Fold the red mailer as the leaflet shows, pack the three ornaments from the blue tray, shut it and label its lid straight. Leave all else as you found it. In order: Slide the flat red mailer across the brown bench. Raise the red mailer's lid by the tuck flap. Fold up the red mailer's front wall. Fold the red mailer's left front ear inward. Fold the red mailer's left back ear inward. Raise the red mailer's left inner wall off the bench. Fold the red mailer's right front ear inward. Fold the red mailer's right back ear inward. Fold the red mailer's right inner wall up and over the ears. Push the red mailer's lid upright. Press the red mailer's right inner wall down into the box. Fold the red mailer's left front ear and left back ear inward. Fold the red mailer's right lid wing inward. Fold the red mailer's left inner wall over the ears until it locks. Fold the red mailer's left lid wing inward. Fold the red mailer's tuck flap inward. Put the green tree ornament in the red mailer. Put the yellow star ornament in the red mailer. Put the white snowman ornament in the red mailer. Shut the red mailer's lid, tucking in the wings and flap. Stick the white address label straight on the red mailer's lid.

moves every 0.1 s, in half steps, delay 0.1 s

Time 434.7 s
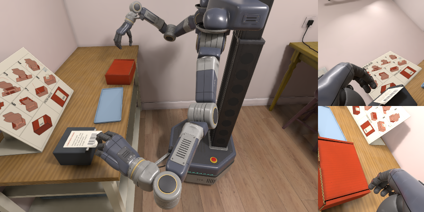C539 R443602533498600498426497433063t515508624i521586626m504585626r487586621l473589609e520596575 L457613336431552550543585470032t515477624i524430625m506429626r490460566l478461560e537606365

L477534522512500519500
L475520524507500510500
L475510524
L476504521
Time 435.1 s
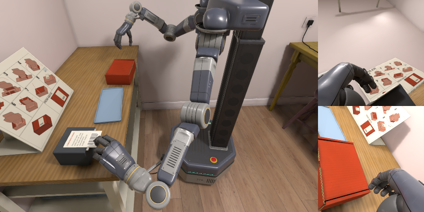C539 R442602533498600498426497433063t515508624i521586626m504585626r487586621l473589609e520596575 L451619340426542553535591476032t515477624i524430625m506429626r490460566l478461560e532608368

L476500521
L476500521
L480500517
L487498512
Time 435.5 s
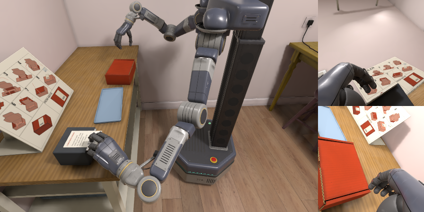C539 R443602533498600498426497433063t515508624i521586626m504585626r487586621l473589609e520596575 L445619344427543553535591476032t515477624i524430625m506429626r490460566l478461560e530609370

L494498508
hold
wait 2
Lt500496501i500504501m500506500
hold
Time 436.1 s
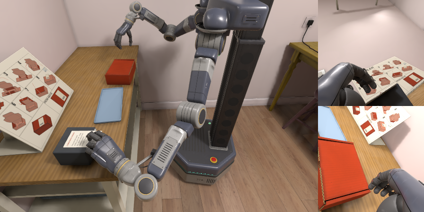C539 R443602533498600498426497433063t515508624i521586626m504585626r487586621l473589609e520596575 L444619345427543553535591476032t515477624i524430625m506430626r490460566l478461560e530610371

Lt500495500i500505500m500506500
Lt500494500i500507500m500506500
Lt500495500i500507500m500506500
Lt500495500i500506500m500506500
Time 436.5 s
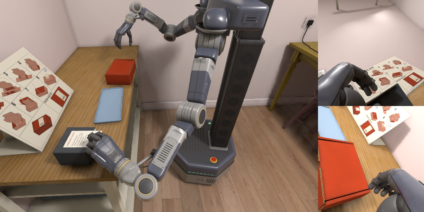C539 R443602533498600498426497433063t515508624i521586626m504585626r487586621l473589609e520596575 L444619345427543553535591476018t515470625i524437626m506438626r490460566l478461560e530610371

Lt500495500i500507500m500506500
Lt500495500i500507500m500506500
Lt500495500i500507500m500506500
Lt499494499i500505499m500505499
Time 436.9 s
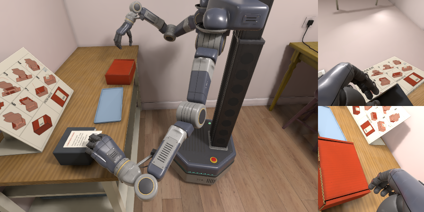C539 R443602533498600498426497433063t515508624i521586626m504585626r487586621l473589609e520596575 L444619345427542553535591476004t516464625i524445626m506445626r490460566l478461560e530610371

Lt499494500i500503499m500501499
Lt500498499i499504498m500503498
Lt501493497i498507498m499506497r500500499l500500499
Lt502489495i498509497m499509496r500500497l501500497
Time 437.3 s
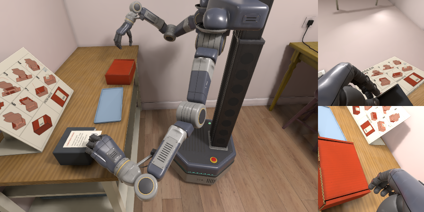C539 R443602533498600498426497433063t515508624i521586626m504585626r487586621l473589609e520596575 L444619345426542553535591476000t515462625i524447626m507446626r490460566l478461560e530610371

Lt502486495i497510497m499510496
Lr500500497l501499497
Lr500500497
L504500499500500500500r500500497l500500498
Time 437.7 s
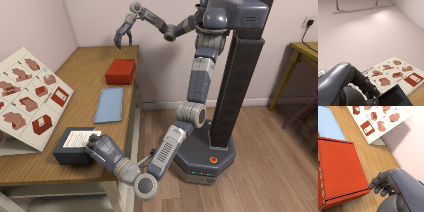C539 R443602533498600498426497433063t515508624i521586626m504585626r487586621l473589609e520596576 L444619345426542553534591476000t515461624i523449626m507447626r490460563l479460556e529610371

Lr500500497l500500498
hold
Lm499509495r500499497l500499498
hold
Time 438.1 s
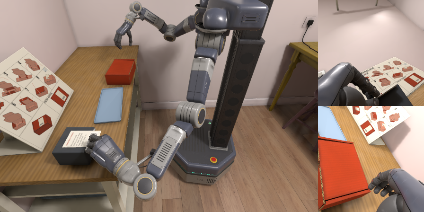C539 R442602533498600498426497433063t515508624i521586626m504585626r487586621l473589609e520596576 L444619345426542553534591476000t515461624i523449626m507447626r490460559l479460554e529609371

hold
L507492499m498510495r500499498l500499498
L507484499
L507478499
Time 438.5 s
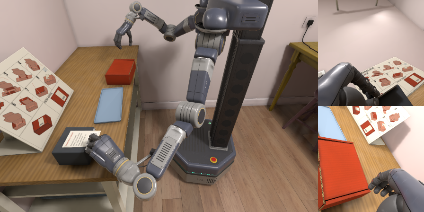C539 R442602533498600498426497433063t515508624i521586626m504585626r487586621l473589609e520596576 L444618345426542553534591476000t515460624i523450626m507448626r490459557l478459552e530610371

L509472497t503487495i499507497m499509495r499498499
L508464500
L503458506e511506500
R501500501 L501448510i499504498e511506500
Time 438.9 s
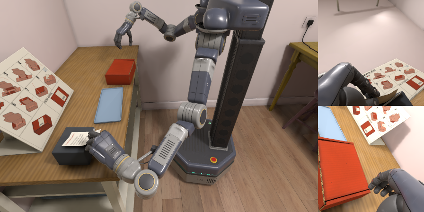C539 R443602533498600498426497433063t515508624i521586626m504585626r487586621l473589609e520596575 L445612345426542553535591476000t515461624i524452625m507449625r490457556l478458551e532611371

L500440514e510506504
L495448530503498500500
L489462549504498499500
L482478570507498496500
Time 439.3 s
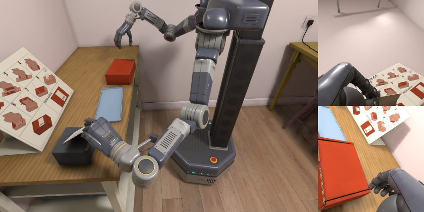C539 R443602533498600498426497433063t515508624i521586626m504585626r487586621l473589609e520596575 L443601350426542553535591477000t515461624i524452625m507449625r490457556l478458551e534615375

L476488587510496496500
L473494596510496496500
L474496597510496496500e513538554
R501498501 L475494596510496496500e516534551
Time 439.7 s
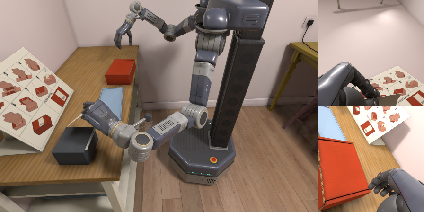C539 R443602533498600498426497433063t515508624i521586626m504585626r487586621l473589609e520596575 L437598369427542554539590484000t515461624i524452625m507449625r490457556l478458551e536625387

R500498500 L478494596510494496500t503485495i499502499m499506497e513530551
R492494497 L480496597510496496500e513526551
R484490498 L482496597510496496500e515522550
R482488498 L485496597511496495500e516520548
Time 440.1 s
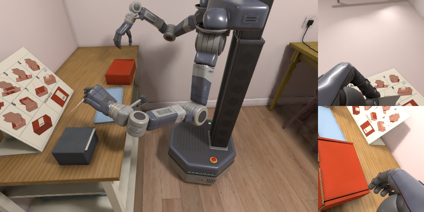C539 R441601533498600498426497433063t515508624i521586626m504585626r487586621l473589609e518594575 L432598391426540554543590492000t515461624i523452625m506449625r490457556l478458551e539631398

R483490497 L488496597511496495500e516518546
R492492497 L491494597510494496500e517516544
R497496500 L497494598510494496500
R500498500 L501496599511496495500
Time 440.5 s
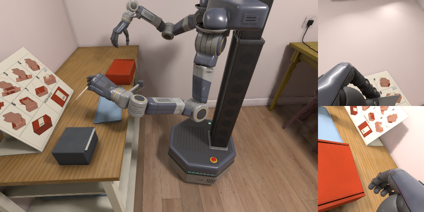C539 R438599532498600498426497433063t515508624i521586626m504585626r487586621l473589609e516592574 L428597413426539554547588502000t515461624i523452625m506449625r490457556l478458551e543634408

L504496599511496495500
L508496598510496496500
L511496598510496496500
L515496597511496495500
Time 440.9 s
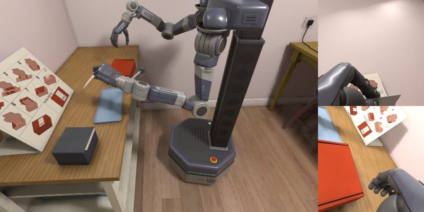C539 R437599532498600498426497433063t515508624i521586626m504585626r487586621l473589609e516592574 L429596435425537555550586510000t515461624i523452625m506449625r490457556l478458551e548636416

L518496594510496493500
L519496581509496495500
L518496568509496497500
L517498561506496497500
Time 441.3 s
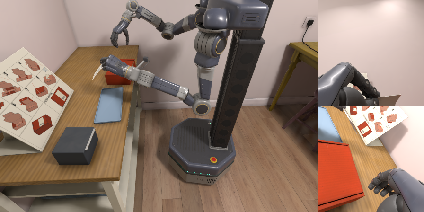C539 R438599532498600498426497433063t515508624i521586626m504585626r487586621l473589609e516592574 L432595454425536556554582519000t515461624i523452625m506449625r490457556l478458551e552636420

L516496554506498497500
L516496546506498497500
L516498543506498497500
L515498544506498497500
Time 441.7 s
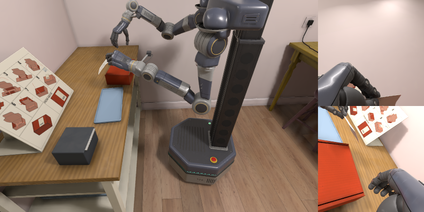C539 R438599532498600498426497433063t515508624i521586626m504585626r487586621l473589609e516592574 L436595466425535556555580523000t515461624i523452625m506449625r490457556l478458551e553636421

L517498547506498497500
L519498548506496497500
L520498550506496497500e489500508
L521496557507496496500e484500510
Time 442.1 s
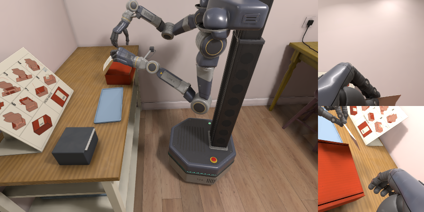C539 R438599532498600498426497433063t515508624i521586626m504585626r487586621l473589609e516592574 L439595478424535556556578527000t515461624i523452625m506449625r490457556l478458551e551636422

L528496576509496495500
L531496578507496496500
L530496566509498497500t503484494i500501499
L520496544
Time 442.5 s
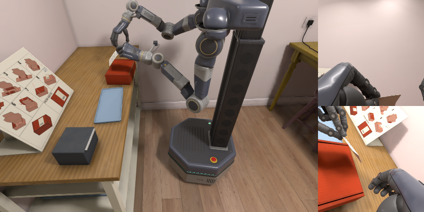C539 R438599532498600498426497433063t515508624i521586626m504585626r487586621l473589609e516592574 L445594493424534555558575534000t515461624i523452625m506449625r490457556l478458551e545636425

L511498520501500499500
hold
L503498497500500500500
hold
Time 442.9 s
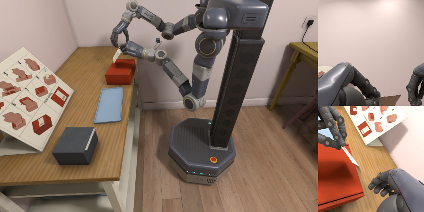C539 R438599532498600498426497433063t515508624i521586626m504585626r487586621l473589609e516592574 L446594498424533556558573535000t515461624i524452625m506449625r490457556l478458551e544636426

hold
hold
R502498496
L502500496
hold
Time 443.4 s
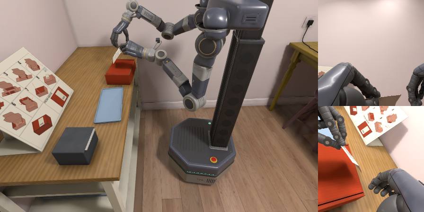C539 R438599532498600498426497433063t515508624i521586626m504585626r487586621l473589609e516592574 L446594497424533556558574535000t515461624i524452625m506449625r490457556l478458551e544636425

hold
hold
hold
Le489500494
hold
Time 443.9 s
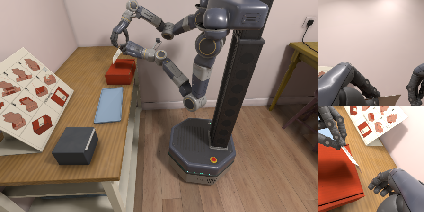C539 R438599532498600498426497433063t515508624i521586626m504585626r487586621l473589609e516592574 L447594497424533556558574535000t515461624i524452625m506449625r490457556l478458551e543636425

Le483498488
Le478496483
Le478496483
Le476496484
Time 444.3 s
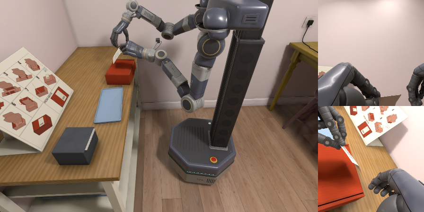C539 R438599532498600498426497433063t515508624i521586626m504585626r487586621l473589609e516592574 L446594497424533556558574535000t515461624i524452625m506449625r490457556l478458551e540635422

Le474494481
Le469492480
Le467490477
Le460486475
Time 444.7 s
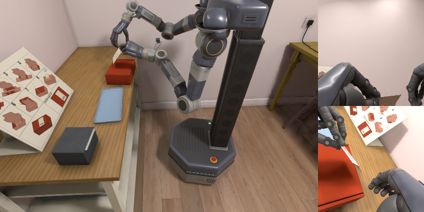C539 R438599532498600498426497433063t515508624i521586626m504585626r487586621l473589609e516592574 L446594497424533556558574535000t515461624i524452625m506449625r490457556l478458551e534634417

Le453482471
Lt504483494i500501500e445478469
Le441472468
L503498500e436464468
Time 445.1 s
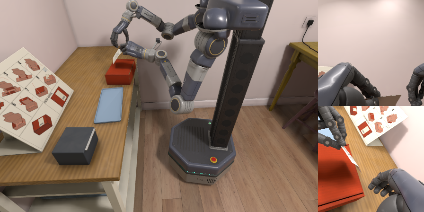C539 R438599532498600498426497433063t515508624i521586626m504585626r487586621l473589609e516592574 L446594497424533556558574535000t516460624i525449626m506449625r490457556l478458551e523629410

Li498505498e440462472
L501500499e462474484
hold
hold
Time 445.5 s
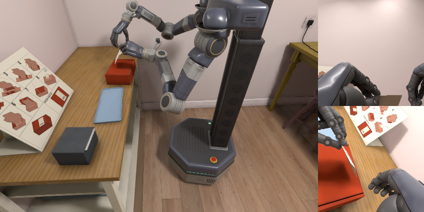C539 R437599532498600498426497433063t515508624i521586626m504585626r487586621l473589609e516592574 L446594497424533556558574535000t516459624i525448626m506449625r490457556l478458551e514624405

hold
L503502497497508503500
L504508496493516507500
L504512493491518508500
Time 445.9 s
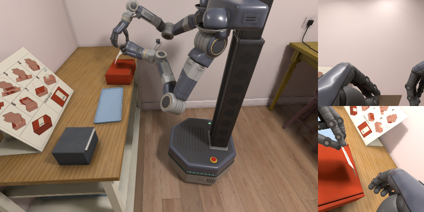C539 R438599532498600498426497433063t515508624i521586626m504585626r487586621l473589609e516592574 L447595497426533559558576530000t516459624i525448626m506449625r490457556l478458551e516624402

L506516494491520508500t502486494i498507497m499505497
L506516494490522510500
L503514494490522510500
L504512496493518507500
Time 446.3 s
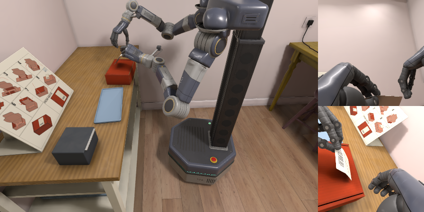C539 R438599532498600498426497433063t515508624i521586626m504585626r487586621l473589609e516592574 L448598496434533568556581515000t516459623i525448626m506449625r490457556l478458551e518620392

L504508496493512504500
L503504497496506501500
hold
hold
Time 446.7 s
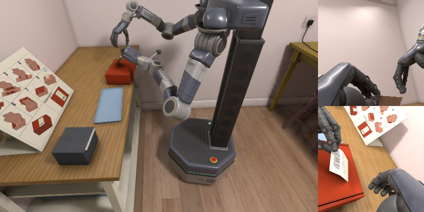C539 R438599532498600498426497433063t515508624i521586626m504585626r487586621l473589609e516592574 L448600496438534570556583509000t516459623i525449626m506449625r490457556l478458551e518619389

hold
hold
L492492500e486492500
L482488501
L474492502
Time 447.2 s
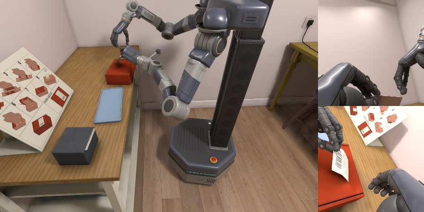C539 R438599532498600498426497433063t515508624i521586626m504585626r487586621l473589609e516592574 L446599496438534570556583509000t516459623i525449626m506449625r490457556l478458551e516617389

L472498502
L479506501
L492514500i497508497m500505498
L507516499
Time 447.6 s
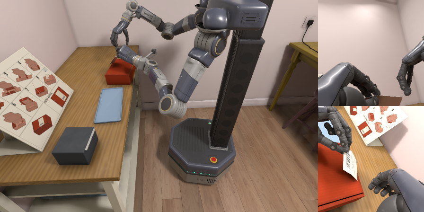C539 R437599532498600498426497433063t515508624i521586626m504585626r487586621l473589609e516592574 L441600497438534570555583509000t516459623i525449626m506449625r490457556l478458551e514617390

L517516498
L520514498
L521514499
L521516499e510504496
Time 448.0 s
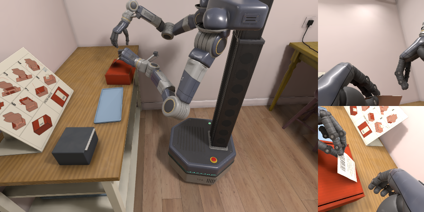C539 R438599532498600498426497433063t515508624i521586626m504585626r487586621l473589609e516592574 L445604497438534570555583509000t516459623i524449626m506449625r490457556l478458551e518620390

L518514499
L514510497
L510508499
L507504499
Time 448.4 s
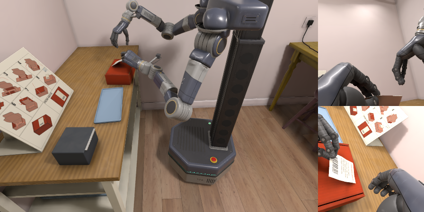C539 R438599532498600498426497433063t515508624i521586626m504585626r487586621l473589609e516592574 L448606496438534570555583509000t516459623i524449626m506449625r490457556l478458551e520620389

hold
hold
hold
L500498500503496497500
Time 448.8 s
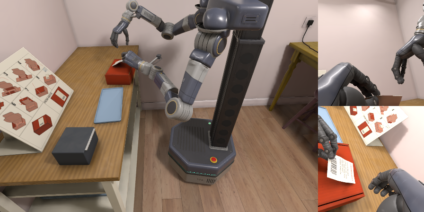C539 R437599532498600498426497433063t515508624i521586626m504585626r487586621l473589609e516592574 L448607496438534570556583509000t516459623i524449626m506449625r490457556l478458551e520620389

L501500499506490494500
L503500500507486493500
L504498502507486493500
L503500500506488494500
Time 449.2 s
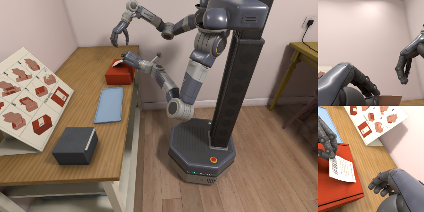C539 R438599532498600498426497433063t515508624i521586626m504585626r487586621l473589609e516592574 L448607496433534566558579518000t516459623i524449626m506449625r490457556l478458551e523624394

L503500500504490496500
L501500499503494497500
hold
hold
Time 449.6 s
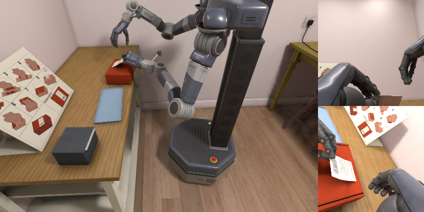C539 R438599532498600498426497433063t515508624i521586626m504585626r487586621l473589609e516592574 L448607496431534564559577523000t516459623i524449626m506449625r490457556l478458551e524626397

L504504499
L508510500
L510514499
L510516499
L508520500
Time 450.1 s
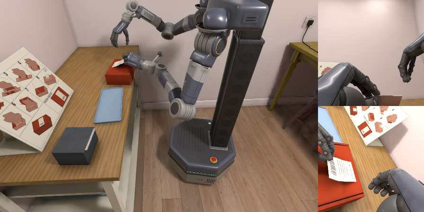C539 R438599532498600498426497433063t515508624i521586626m504585626r487586621l473589609e516592574 L449610496431534564559577523000t516459623i524449626m506449625r490457556l478458551e525626397

L507520499
L504514499
L503510497
hold
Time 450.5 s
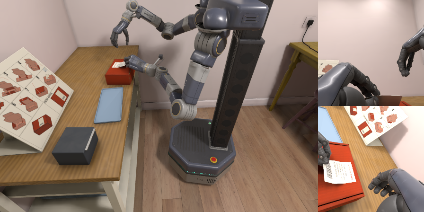C539 R438599532498600498426497433063t515508624i521586626m504585626r487586621l473589609e516592574 L450614496431534564559577523000t516459623i524449626m506449625r490457556l478458551e526626396

hold
Lt501486495
hold
R502500496501498499500
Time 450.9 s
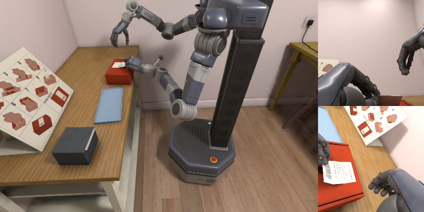C539 R438599532498600498426497433063t515508624i521586626m504585626r487586621l473589609e516592574 L450614496431534564559577523000t515459624i524449626m506449625r490457556l478458551e526626396

R500512477503494497500
R497524456504490496500
R496532443504488496500
R496536438507486496500e481500474
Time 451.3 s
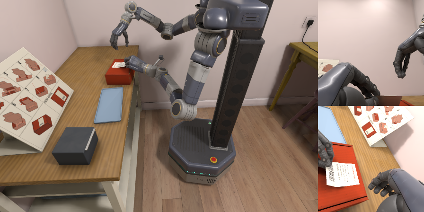C539 R437603526500600500429500429063t515508624i521586626m504585626r487586621l473589609e513592570 L450614496431534564559577523000t515459624i524449626m506448625r490457556l478458551e526626396

R496538438507484496500e478498471
R496536440504486496500e479500470
R498532458503490497500
R499526476501494499500
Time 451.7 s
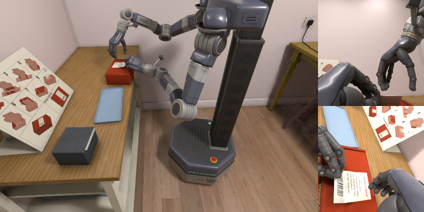C539 R436612513504600505438506422063t515508624i521586626m504585626r487586621l473589609e509593564 L450614496431534564559577523000t515459624i524449626m506448625r490457556l478458551e526626396

R502524490
R502522496
R501518499
R503512500
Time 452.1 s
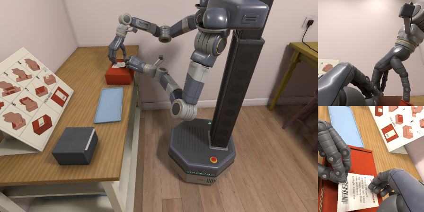C539 R436617511504600505439507421063t515508624i521586626m504585626r487586621l473589609e510595563 L450614496431534564559577523000t515459624i524449626m506448625r490457556l478458551e526626396

hold
R503506500m499501500
hold
Rm499502500
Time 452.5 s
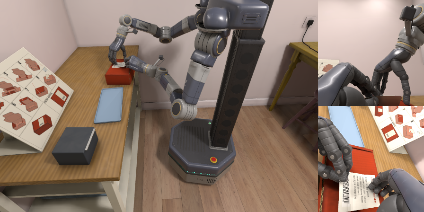C539 R436617510503600504439506421062t515508624i521585626m504585625r487586621l473589609e510595563 L451614496431534564559577523000t515459624i524449626m506448625r490457556l478458551e526626396

Rm500502500 Lt501490496i498506498m500504498
Lt500497499i499502500m500501500
Ri500501499 L500498500t500501500i500499500m500499500
Lt500502500i501496501m500498500
Lt500503500i500496500m500496500
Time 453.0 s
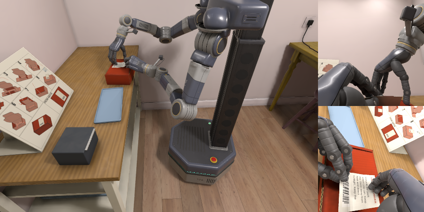C539 R436618510503600504439506421063t515508624i521586625m504586625r487586621l473589609e510596563 L450614496431534564559577523000t515461624i524448626m506448626r490457556l478458551e526626396

Lt500504500i500495500m500495500
Lt500510500i500491499m500491500r500502504l500501504
Ri499501501 Lt500511501i500491500r500501504l500501503
Lt500511501i500495500r500502507l501502506
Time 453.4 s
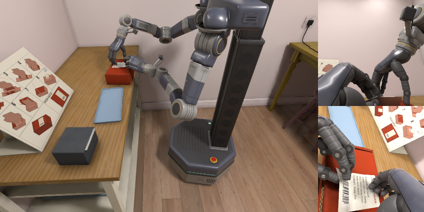C539 R436618510503600505439506421063t515508624i521586625m504586625r487586621l473589609e510595563 L450614496431534564559577523012t515467624i524440626m506440625r490458558l478459553e526626396

Lt501508501r500501504l501501503
Lt501506500r500500503l500500503
Ri500501500 L501498501r500500502l500500502
Lt501501500r500500502
